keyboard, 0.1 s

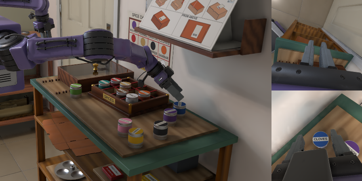R 196 518 1391, 73 69 -3, -4 0 -100, 68. L -449 462 1938, 11 98 18, 72 -20 66, 18. Base. Camera 1466, 2 35 94, 100 -5 0

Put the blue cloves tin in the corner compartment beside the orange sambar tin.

R> d1 f1
